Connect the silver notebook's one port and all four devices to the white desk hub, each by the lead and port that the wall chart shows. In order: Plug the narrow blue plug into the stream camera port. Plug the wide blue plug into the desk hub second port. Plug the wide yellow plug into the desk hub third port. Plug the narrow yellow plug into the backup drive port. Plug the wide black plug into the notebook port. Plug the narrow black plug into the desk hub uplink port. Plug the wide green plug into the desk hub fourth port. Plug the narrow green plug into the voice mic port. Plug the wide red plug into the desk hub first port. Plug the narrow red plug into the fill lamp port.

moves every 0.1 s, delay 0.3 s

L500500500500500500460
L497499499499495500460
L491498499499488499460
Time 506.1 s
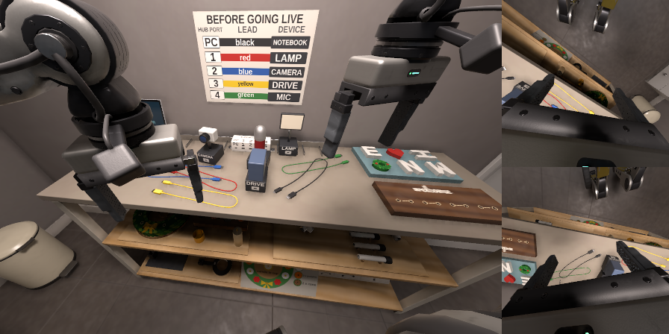C538 R548535310500600500405500470110e609486273 L465554295500600500405500470110e400512268 E482538

L485496498498480499460
L480494496497472498460
L477494496497468497460
L476494496497466497470
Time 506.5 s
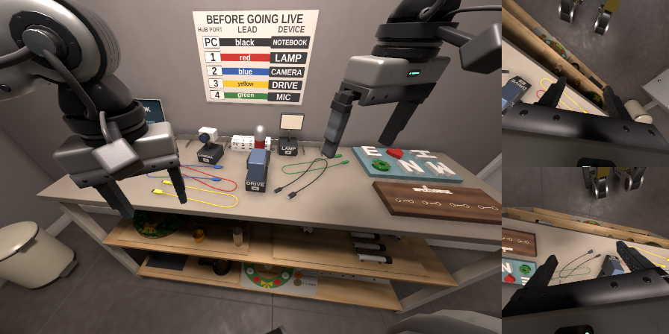C539 R548535310500600500405500470110e609486273 L463553294501600499409500459070e398512267 E482538

L476493496497466497500
L476493496497466497500e483497474
L475494496498466496500
L475494496499466496500
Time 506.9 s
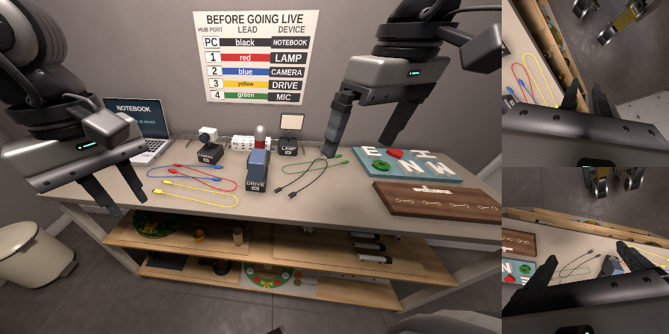C538 R548535310500600500405500470110e609486273 L453550293506600496439500421026e391512259 E482538

L476493496499466496500
L476493496500467496500
L476493496500467496500
L476493496501466496500
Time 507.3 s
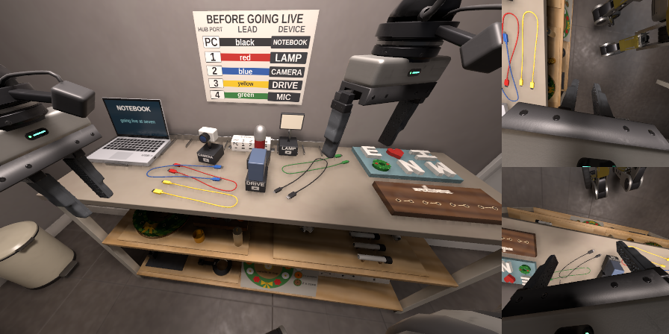C538 R548535310500600500405500470110e609486273 L442547291514599498486500401026e384512247 E482538

L476494496501466496500e491502469
L475494496502466496500
L476493496502466496500
L476493496503466497500
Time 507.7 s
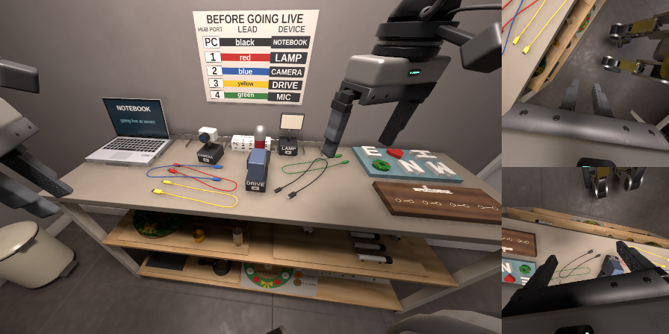C539 R548535310500600500405500470110e609486273 L432544289519598508536500407026e378514234 E482538

L476494496503466498500
L475494496503466498500
L476494496503467498500
L477494496504468498500
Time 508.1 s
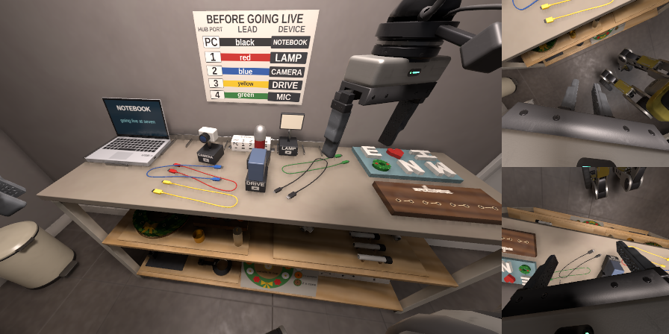C539 R548535310500600500405500470110e609486273 L421542287517596521577500436026e375516222 E482538

L480494497504472499500
L485495498502479500500
L491498499501487500500
hold
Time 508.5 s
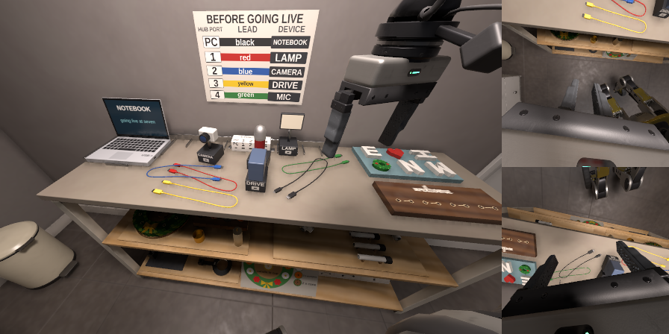C538 R548535310500600500405500470110e609486273 L411539286507594532598500480026e375518213 E482538

hold
L500500500
hold
hold
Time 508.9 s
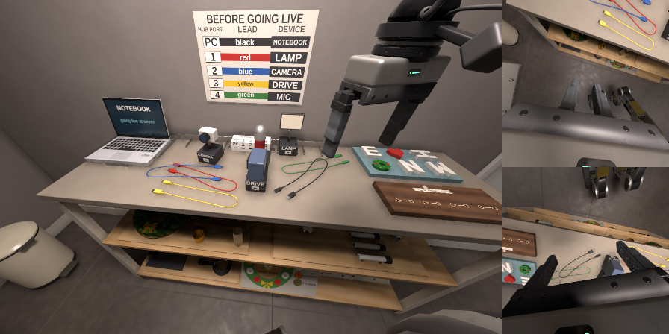C538 R548535310500600500405500470110e609486273 L408538285502594534600500496026e374519211 E482538

R501500501500502500500
R503500501500505501500
R506500502501509502500
R508500503501512503500
R509500504501515503500
R511500505500518504500e509507491
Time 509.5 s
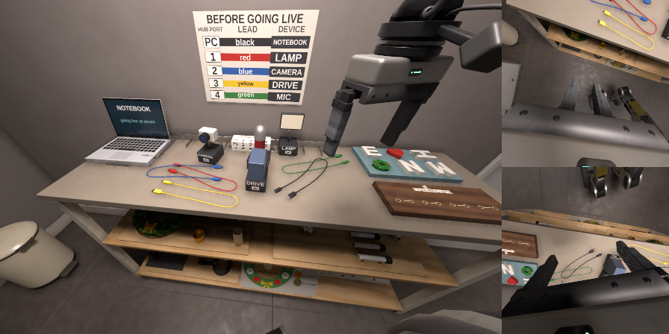C539 R548535311499600500403499475110e609486272 L408538285502594534600500496026e375519211 E482538

R512501505500521505500e510509490
R513502505500523506500e512513490
R513503505499525506500
R513504505498528507500
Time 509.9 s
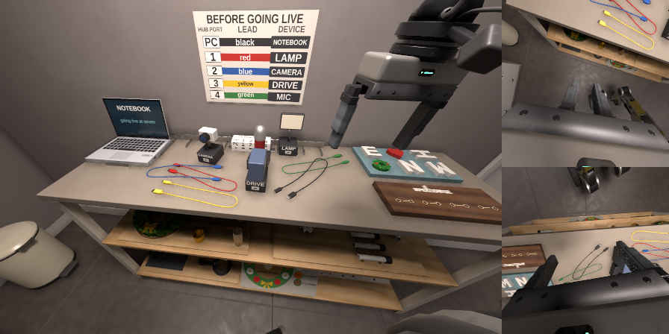C539 R553535313494600502400494499110e613490270 L408538285502594534600500495026e375519211 E482538

R512506505497530508500
R511507506496530509500
R509509506495531509500
R506511506493532510500e509525498
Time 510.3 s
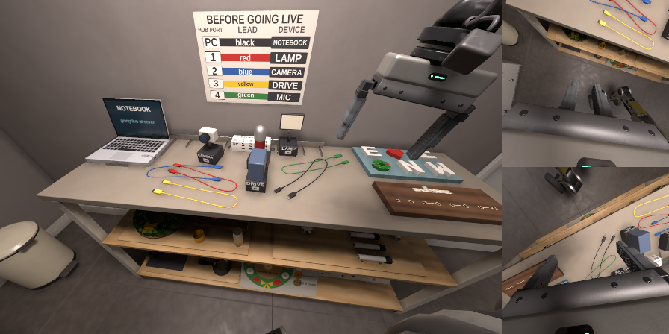C538 R558537315484599504409484538110e619497266 L408538285502594534600500495026e375519211 E482538

R502512507491532510500e508527502
R499512507490531510500e506529506
R495513507489530509500e504529509 L500500500
R490513508487529509500e501528514
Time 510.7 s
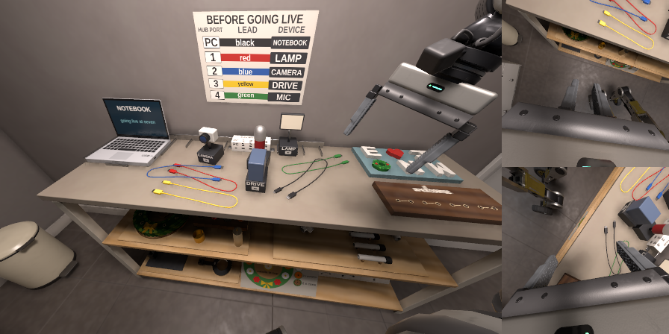C538 R562541317472596506439478576110e624508264 L408538285502594534600500495026e374519211 E482538

R486513508486529508500e499526517
R482513508486528507500e497523519
R478511507485526505500e493522522
R475509507485525504500e491517525 Le501499500
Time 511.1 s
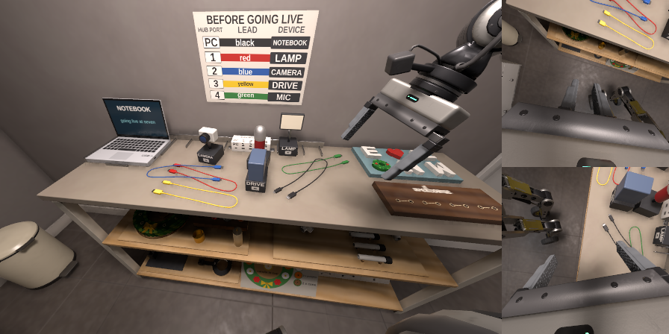C538 R559546321461592504482488598110e625520268 L408538285502594534600500496026e374519211 E482538

R473508507485524502500e489511526 Le501499500
R472506506486523499500e486506527 Le501500500
R472504505487523497500e485502529
R473503504489523496500e484498527
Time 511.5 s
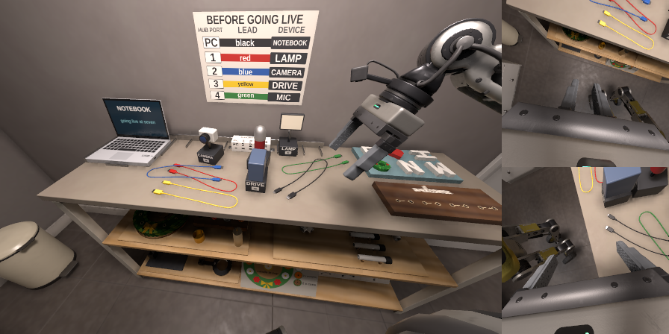C539 R549551324455589500521510597110e623530277 L408538285502594534600500496026e374519211 E482538

R474502504490522495500e483493524 Le500499499
R476501504492522494500e482488523 Le500500499
R478500504494522492500e482484521
R481500503495522492500e481481519
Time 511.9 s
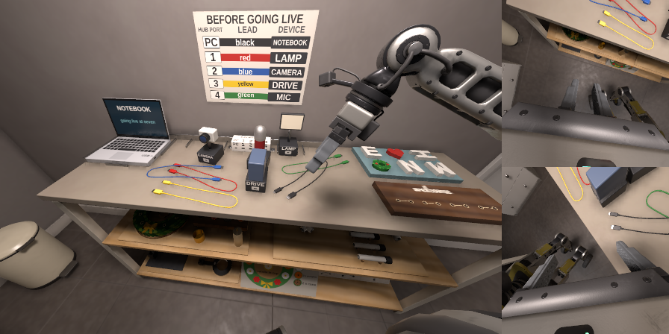C538 R537553326459591498552525581110e616531289 L408538285502594534600500496026e375519210 E482538

R484499504497522492500e482480516
R488498505499522492500e483479513
R491497505501521492500e483476510
R493497505502521492500e486476507
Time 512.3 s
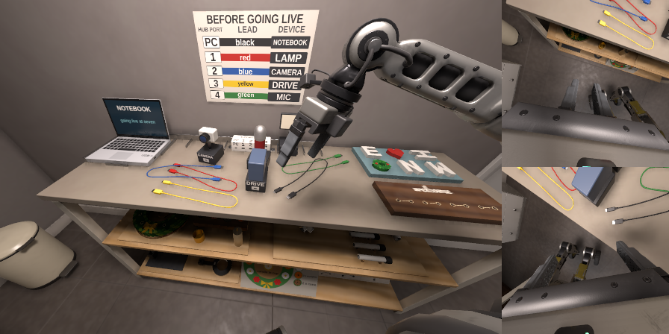C538 R528553328470595501578524557110e608524299 L408538285502594534600500496026e375518210 E482538

R495497506503520493500e486477505
R498496507504519494500e487478503
R500495507505517494500e489479501
R501495506505516495500e490481500
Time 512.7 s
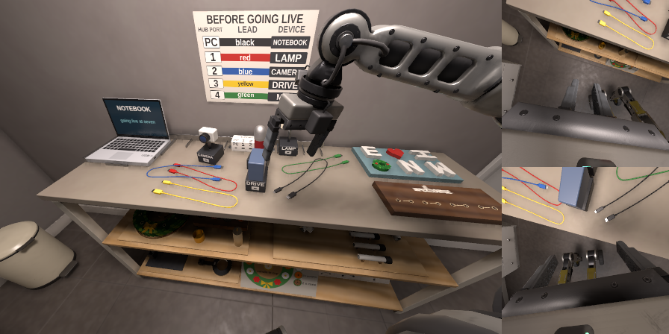C538 R524552330483598510595513530110e601514303 L408538285502594534600500496026e375519210 E482538

R501496505505514496500e492483499
R502496505505512497500e493485498
R502496504504510498500e494489498
R502497504503507498500e496492499
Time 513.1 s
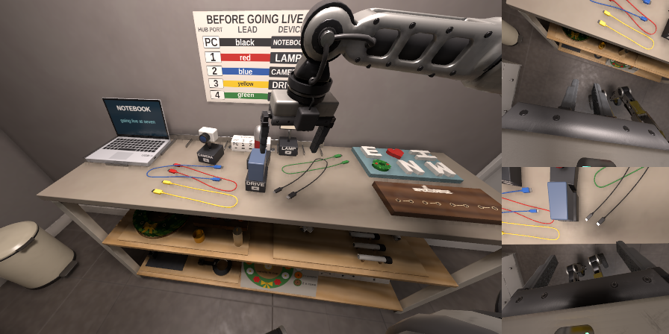C538 R524550333495598520600504505110e596505304 L408538285502594534600500496026e375519210 E482538

R501498503502505498500e496494500
R501499501
hold
R500500500
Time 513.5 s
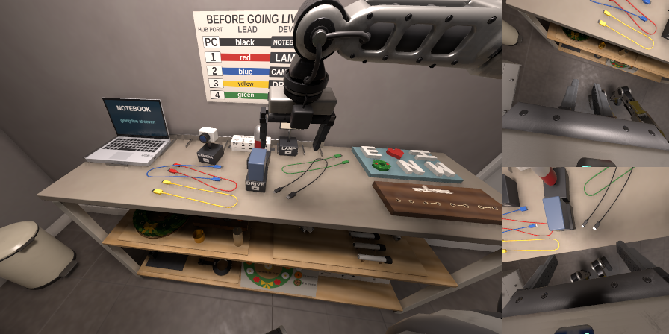C539 R525548335502597525600500492110e594500303 L408538285502594534600500495026e375519210 E482538

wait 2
B500500501
B503500507
B507500518
B512500531
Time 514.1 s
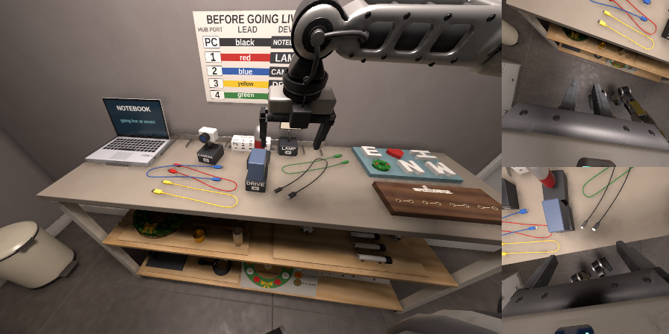C538 R525548335503597526600500491110e593500303 L408538285502594534600500496026e375519210 E482538

R499500501 L499500500 B516501542
B520501552
R499500500 B523501561
R499500500 B526501568
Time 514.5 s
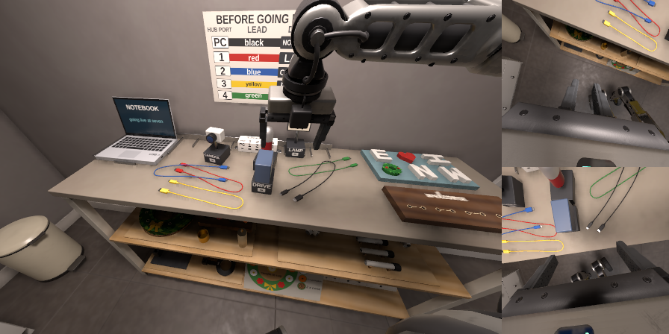C538 R525548335503597526600500491110e593500304 L408538285502594534600500496026e374519210 E482538

R499500500 L499501499 B528502573
L499501499 B529502577
B529503578
B529502577
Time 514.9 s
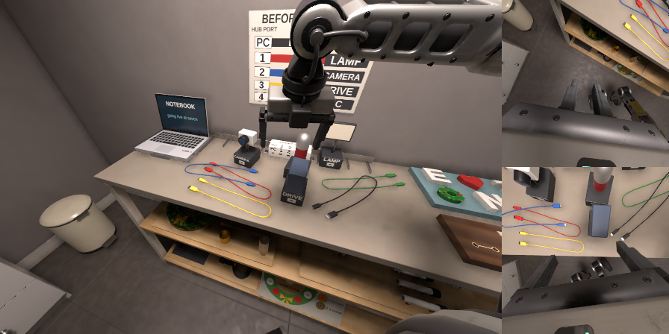C538 R525548335503597526600500491110e593499304 L408538285502594534600500496026e374519210 E482538

B528502574
B526502569
B523502563
B520501554
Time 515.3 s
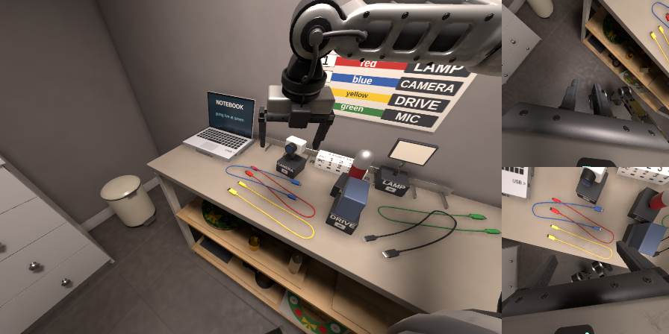C539 R525548335503597525600500491110e593499304 L408538285502594534600500496026e375519210 E482538

B517500544
R501500500 L501499501 B513500533
B508500522
R501500499
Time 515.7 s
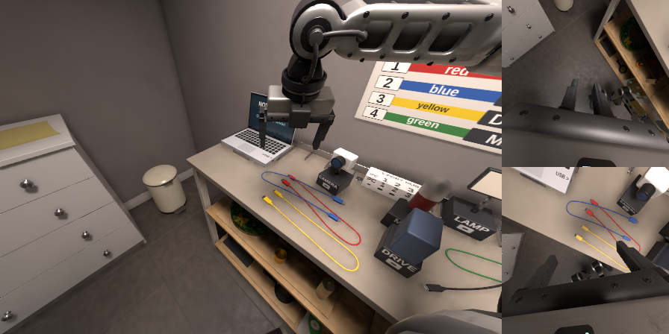C539 R525548335503597525600500491110e593499304 L408538285502594534600500495026e375519210 E482538

R502500499 L501500500 B500500497
B500500484
B500500473
B500500462
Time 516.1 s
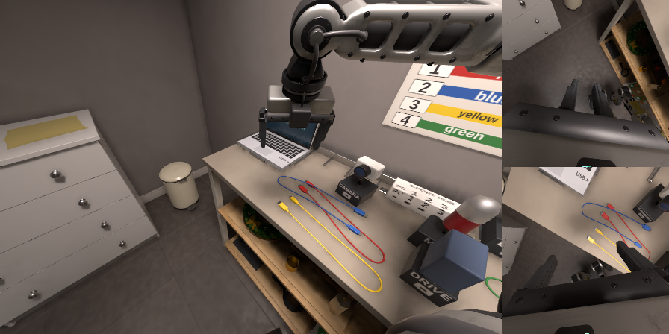C539 R525548335503597525600500491110e593499303 L408538285502594534600500495026e375519210 E482538

L501500500 B500500452
R501500500 B500500442
R501500500 L501500501 B500500435
R501500500500501500500 B500500429
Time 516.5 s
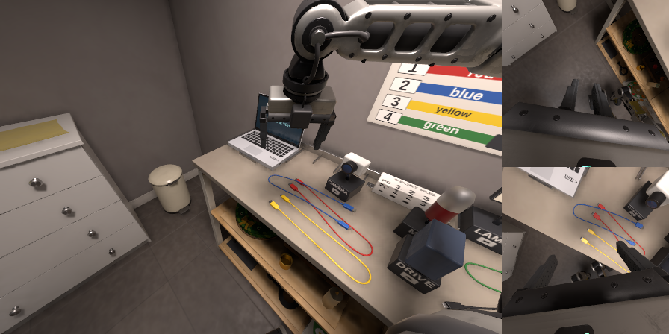C539 R525548335503597526600500491110e594500303 L408538285502594534600500495026e375518210 E482538

B500500425
B500500422
B500500421
B500500423
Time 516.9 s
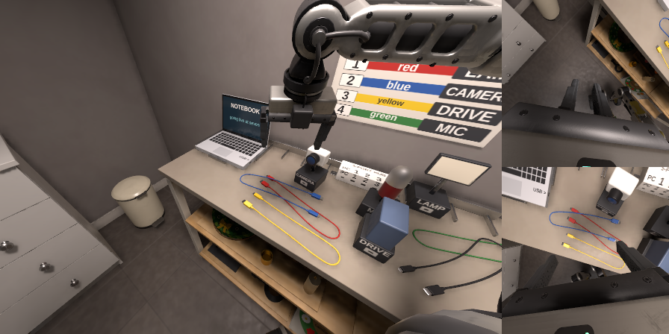C538 R525548335503597526600500490110e594500303 L408538286502594534600500495026e375518211 E482538

B500500426
B500500431
B500500437
B500500445
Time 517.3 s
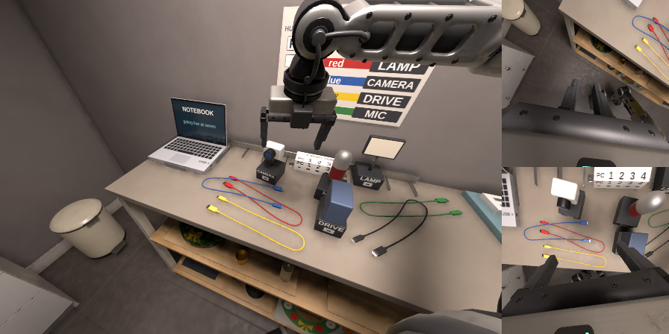C539 R525548335503597526599500490110e594500303 L408538286502594534600500495026e375518211 E482538

B500500454
L499500500 B500500465
R499500500 B500500476
L499500499 B500500488
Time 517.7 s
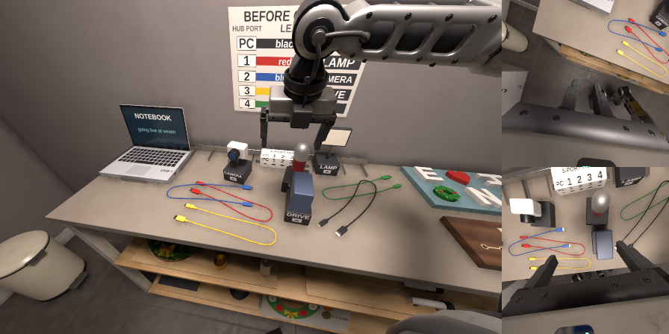C539 R525548335503597526599500490110e594500303 L408538286502594534600500496026e375518211 E482538

R499500500500499500500
hold
hold
R500500500
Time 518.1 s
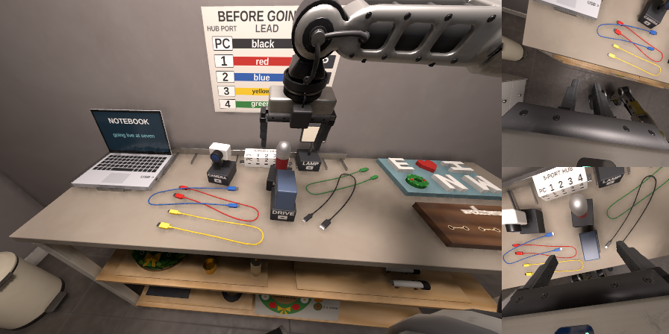C539 R525548335503597526599500490110e593500303 L408538285502594534600500496026e374518211 E482538

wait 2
E503501
E520508
E545519
E566527
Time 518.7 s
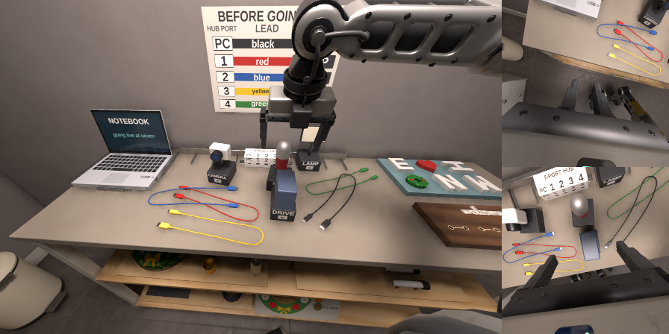C539 R525548335502597526600500491110e594500303 L408538285502594534600500495026e375518211 E482538

E567528
E547520
hold
hold
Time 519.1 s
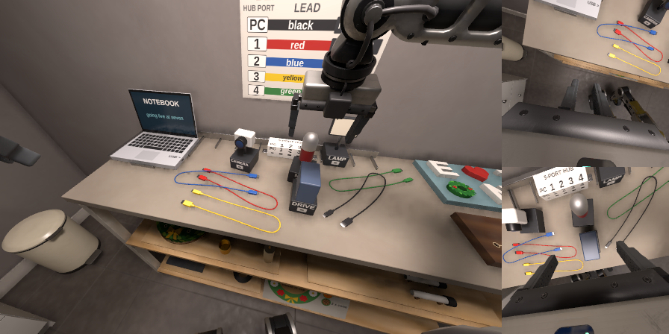C543 R545547330507597525596500472110e606498286 L420536303508594533597500477026e373517236 E493543

hold
hold
hold
hold
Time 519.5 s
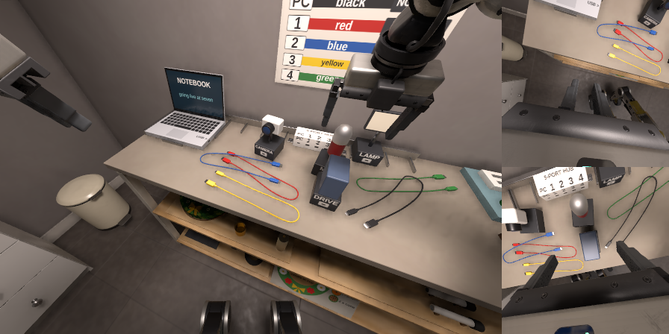C546 R557545325510597524592500461110e612497274 L430535313512594532594500465026e375516252 E500546

R502510500500500500470 L510502506500501500540
R503521500500501500500 L521505514501502500540
R505530501 L533508522501502500540
R505532501500501500500 L541510527502503499534
R504527500500501500500 L546512530502503499500
R501519500 L548512531502503499500
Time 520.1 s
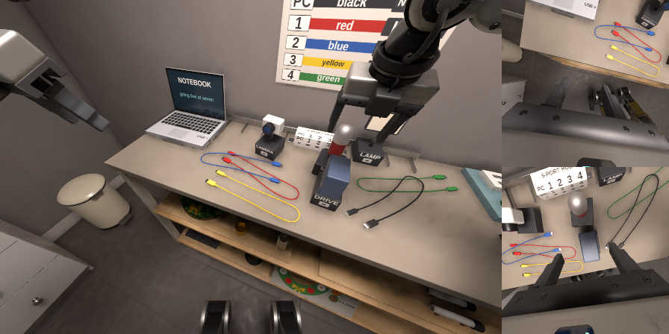C546 R557550325510597524592500460080e613499274 L434536316513594532593500464067e377514256 E500546

R500513500 L548511531503504499500e529490539
R500509500 L548511531503504499500e531491536
R501506500 L548511531503504498500e534495535
R500504500 L549512532502503498500e537498534
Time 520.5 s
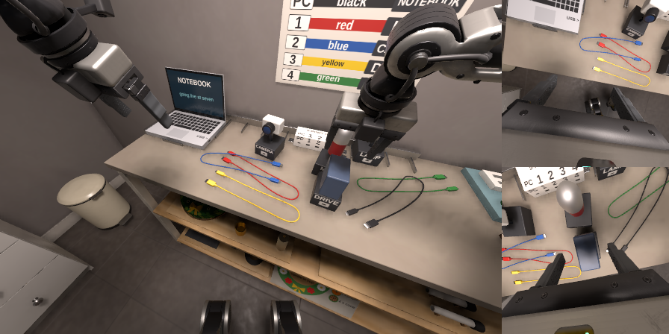C546 R559561325511597523591500459080e614504275 L453541328515593534592500460101e386510273 E500546

R500502500 L549512532502503499500
L549512532503504499500
L548511532503504498500
L548511532503504498500
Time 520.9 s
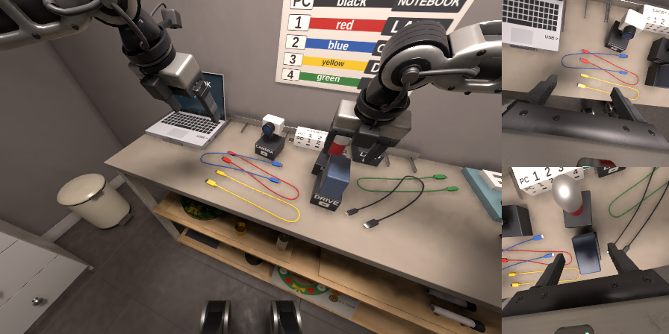C546 R559564325511597523591500459080e615505275 L474546342518592536589500455101e401507289 E500546

L548511532503504499500
L548511531503503499500
L544511529502503499500
L539510527502503499500
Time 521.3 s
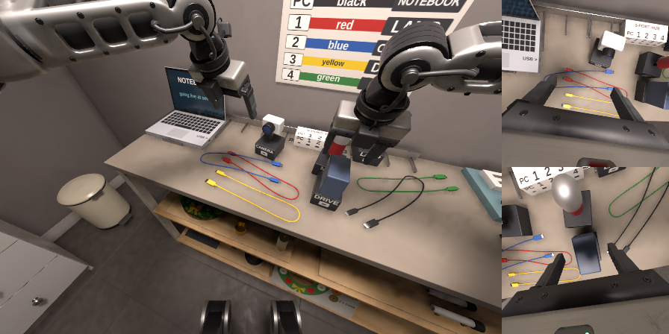C546 R559564325511597523591500459080e615505275 L495551355522590537587500450101e420509300 E500546

L529510520502502499500
L518511512502501499500
L508510507
L502509503
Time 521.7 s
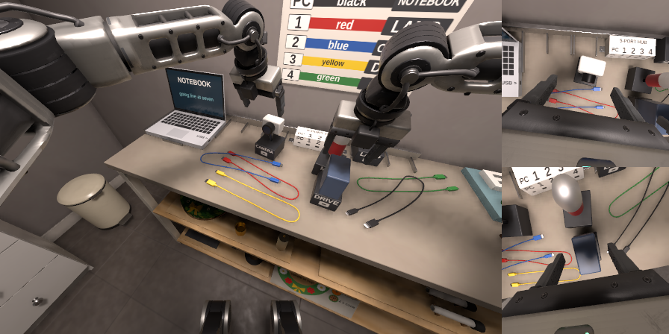C546 R559564325511597523591500459080e615505275 L514556367524589538584500446101e441513306 E500546

L500507500
L499505500
hold
hold
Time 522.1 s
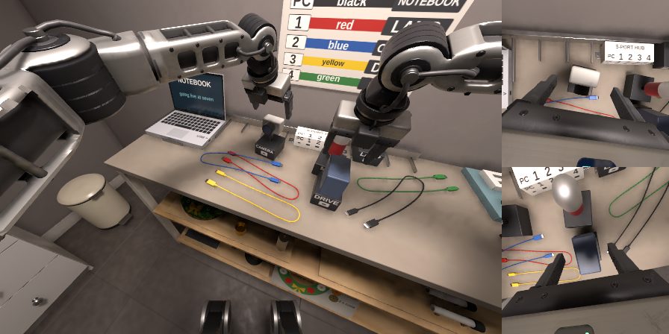C546 R559564325511597523591500459080e615505275 L519561371525588539584500445101e447516307 E500546

L500500500
hold
R500502500 L501501501
R499509500 L502508503
R499517499 L504516506
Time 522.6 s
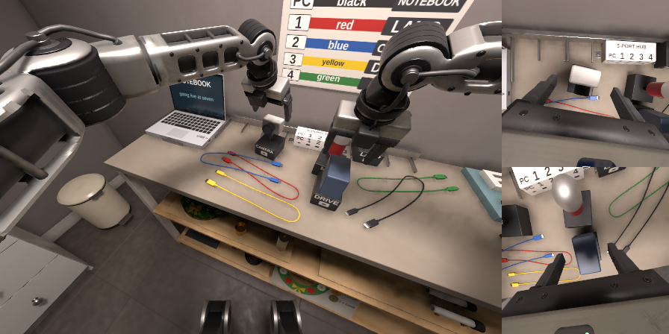C546 R559564325511597523591500459080e615505275 L519562371526588539584500445101e446517307 E500546

R499522499e500504503 L506522509
R500524499 L507523510
R500522500 L506522509
R500518500 L504518508
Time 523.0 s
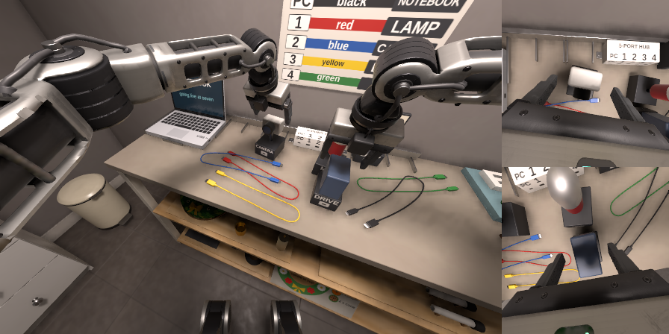C546 R558569324511597523591500459080e615506276 L520567372526588539584500445101e448519307 E500546

R499510500 L502510504
R499503499
hold
hold
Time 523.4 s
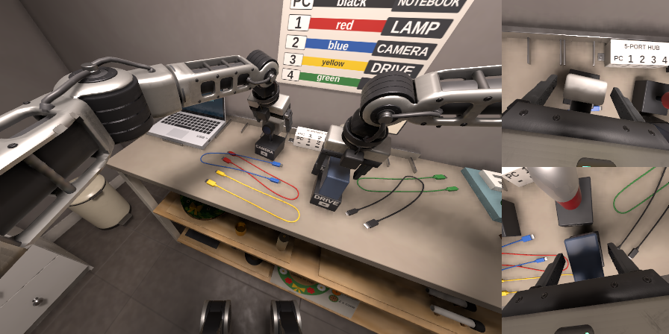C546 R558578324511597523591500459080e614509277 L522575376525588539584500445101e453524307 E500546

R501500500500500500460 L501500500500500500460
R500500500500500500460 L500500500500500500460
R500500500500500500460 L500500500500500500460
R500500500500500500490 L501500500500500500490
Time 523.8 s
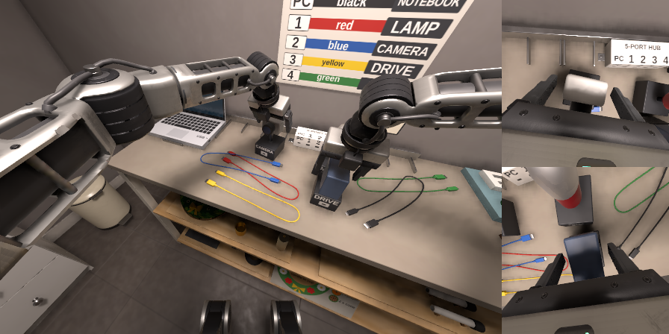C546 R558578324511597523591500459080e614509278 L523576376526588539584500445099e454525307 E500546

R500500500500500500490 L501500500500500500490
R500500500500500500490 L501500500500500500490
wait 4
R500494497 L499494502500498500500
R500489493500498500500 L496489505500494500500
R500489487501496500500 L489488510500487500500
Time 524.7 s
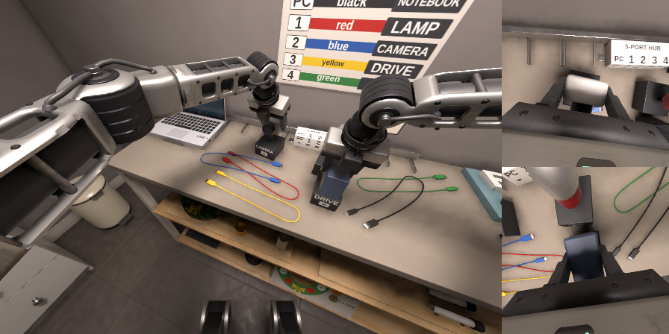C546 R558578324511597523591500459050e614509278 L523576376526588539584500445066e454525307 E500546

R499493481501495500500 L485491513501481500500
R499495478500494500500 L483494514501480500500
R500497481500494500500 L486497511501483500500
R500503488 L491502506501490500500
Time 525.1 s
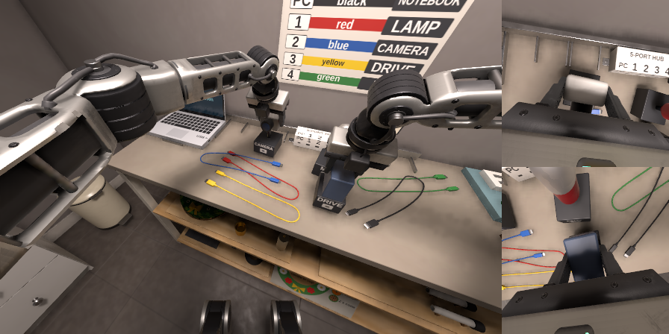C546 R558576320510597524593500463050e616509275 L519573379520589542590500457066e455523307 E500546

R499507495e501502500 L497506502500496500500
R499504499e499499501 L500505500
Re500498500
hold
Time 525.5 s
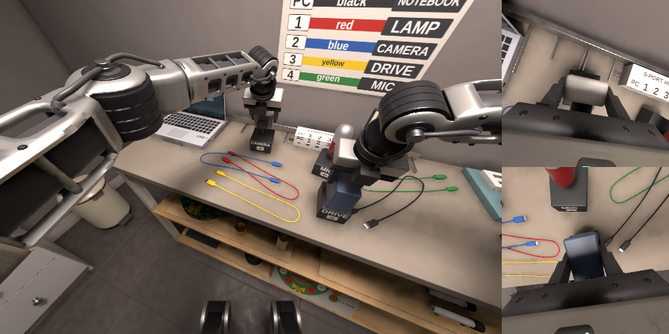C546 R558577314508597525595500469050e619510272 L515575383511588546597500476066e458523306 E500546

R500499499
R500501499500500500530 L500501499500500500534
hold
R500500500
